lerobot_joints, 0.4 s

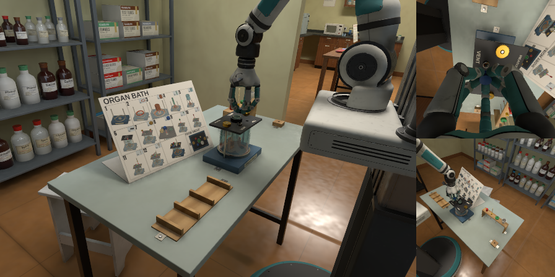R joints 14 8 136 0 36 40, 404 -86 226, 0 0 -100, 60 -80 0, 19, tips 0 -18 145, 17 -6 145, 10 14 146, -10 14 145, -17 -6 145. Torso joints 771. Base. Camera 113 829 552, 38 -82 -43, -90 -44 5
{"j1.pos": 13.5, "j2.pos": 8.5, "j3.pos": 135.8, "j4.pos": -0.5, "j5.pos": 35.9, "j6.pos": 39.8, "grip.pos": 12, "thumb_x.pos": 0.0, "thumb_y.pos": -17.6, "thumb_z.pos": 144.9, "index_x.pos": 16.6, "index_y.pos": -5.9, "index_z.pos": 145.0, "middle_x.pos": 10.1, "middle_y.pos": 14.1, "middle_z.pos": 145.6, "ring_x.pos": -10.3, "ring_y.pos": 13.9, "ring_z.pos": 145.4, "little_x.pos": -16.9, "little_y.pos": -5.6, "little_z.pos": 145.1, "t1.pos": 771.4, "forward.pos": 0.0, "left.pos": 0.0, "turn_left.pos": 0.0}

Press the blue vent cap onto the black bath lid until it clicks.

{"j1.pos": 13.6, "j2.pos": 8.3, "j3.pos": 136.1, "j4.pos": -0.3, "j5.pos": 35.6, "j6.pos": 39.6, "grip.pos": 3, "thumb_x.pos": 0.0, "thumb_y.pos": 0.3, "thumb_z.pos": 133.9, "index_x.pos": -6.4, "index_y.pos": 6.0, "index_z.pos": 128.0, "middle_x.pos": -4.3, "middle_y.pos": -8.8, "middle_z.pos": 127.5, "ring_x.pos": 2.8, "ring_y.pos": -9.0, "ring_z.pos": 127.4, "little_x.pos": 7.1, "little_y.pos": 3.4, "little_z.pos": 128.1, "t1.pos": 771.4, "forward.pos": -3.1, "left.pos": -0.9, "turn_left.pos": 0.0}
